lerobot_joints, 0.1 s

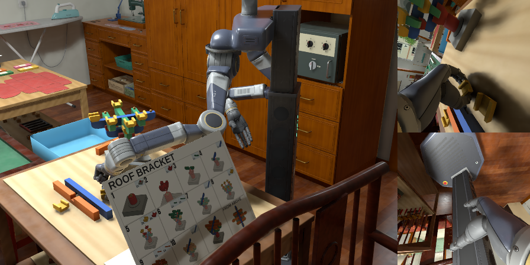R joints -3 -34 9 111 39 -114 77, 85 -81 763, -42 90 -13, -31 -27 -91, 96, tips 15 -12 123, 21 106 124, 4 106 125, -13 107 122, -28 104 102. L joints 91 63 -67 46 98 -83 -119, 376 620 830, 31 16 -94, -52 85 -2, 31, tips 15 -24 124, 24 -70 125, 7 -70 125, -10 -40 62, -21 -40 56. Torso joints 561. Base. Camera -324 1762 1606, 28 -87 -40, -95 -30 -3
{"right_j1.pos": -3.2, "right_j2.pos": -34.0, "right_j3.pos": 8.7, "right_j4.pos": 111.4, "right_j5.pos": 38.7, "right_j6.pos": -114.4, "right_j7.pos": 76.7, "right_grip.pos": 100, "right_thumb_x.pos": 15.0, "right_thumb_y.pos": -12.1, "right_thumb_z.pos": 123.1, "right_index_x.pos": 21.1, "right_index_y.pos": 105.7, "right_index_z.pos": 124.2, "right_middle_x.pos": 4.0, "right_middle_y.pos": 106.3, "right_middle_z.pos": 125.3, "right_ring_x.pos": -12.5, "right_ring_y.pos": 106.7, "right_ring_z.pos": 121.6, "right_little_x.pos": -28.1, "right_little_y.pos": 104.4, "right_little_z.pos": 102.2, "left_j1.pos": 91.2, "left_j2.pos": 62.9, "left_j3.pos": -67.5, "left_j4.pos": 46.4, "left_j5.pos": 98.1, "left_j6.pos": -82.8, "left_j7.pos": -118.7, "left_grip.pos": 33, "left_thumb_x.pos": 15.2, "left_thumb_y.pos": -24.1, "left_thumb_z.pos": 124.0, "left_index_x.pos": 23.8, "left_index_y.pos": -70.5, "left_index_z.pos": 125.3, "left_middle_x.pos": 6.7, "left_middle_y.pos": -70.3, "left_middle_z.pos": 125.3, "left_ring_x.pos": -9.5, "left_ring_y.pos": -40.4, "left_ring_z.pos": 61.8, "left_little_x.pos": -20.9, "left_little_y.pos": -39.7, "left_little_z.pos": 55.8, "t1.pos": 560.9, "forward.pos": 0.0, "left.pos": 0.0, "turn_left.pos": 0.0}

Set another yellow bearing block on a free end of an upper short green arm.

{"right_j1.pos": -3.2, "right_j2.pos": -34.1, "right_j3.pos": 8.8, "right_j4.pos": 111.6, "right_j5.pos": 38.8, "right_j6.pos": -114.5, "right_j7.pos": 76.7, "right_grip.pos": 100, "right_thumb_x.pos": 14.9, "right_thumb_y.pos": -12.0, "right_thumb_z.pos": 123.1, "right_index_x.pos": 21.1, "right_index_y.pos": 105.6, "right_index_z.pos": 124.3, "right_middle_x.pos": 3.9, "right_middle_y.pos": 106.3, "right_middle_z.pos": 125.3, "right_ring_x.pos": -12.6, "right_ring_y.pos": 106.7, "right_ring_z.pos": 121.6, "right_little_x.pos": -28.2, "right_little_y.pos": 104.3, "right_little_z.pos": 102.2, "left_j1.pos": 92.3, "left_j2.pos": 64.9, "left_j3.pos": -68.8, "left_j4.pos": 48.8, "left_j5.pos": 100.0, "left_j6.pos": -83.3, "left_j7.pos": -116.4, "left_grip.pos": 17, "left_thumb_x.pos": 16.0, "left_thumb_y.pos": -38.1, "left_thumb_z.pos": 120.5, "left_index_x.pos": 22.9, "left_index_y.pos": -62.5, "left_index_z.pos": 124.1, "left_middle_x.pos": 6.4, "left_middle_y.pos": -62.6, "left_middle_z.pos": 123.2, "left_ring_x.pos": -9.5, "left_ring_y.pos": -40.4, "left_ring_z.pos": 58.9, "left_little_x.pos": -20.2, "left_little_y.pos": -40.2, "left_little_z.pos": 54.6, "t1.pos": 560.3, "forward.pos": 0.0, "left.pos": 0.1, "turn_left.pos": 0.0}
